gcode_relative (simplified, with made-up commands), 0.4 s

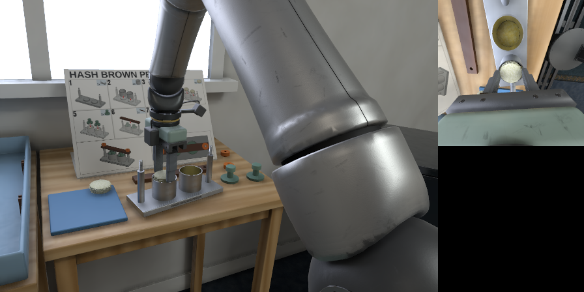R 607 -19 78, 0 0 -100, -98 -20 0, 47. Base. Camera -62 213 421, 82 -46 -36, -46 -88 8

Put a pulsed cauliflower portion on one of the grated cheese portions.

G91 G1 X0.0 Y0.0 Z0.0 A0.0 B0.0 C0.0 S62.4
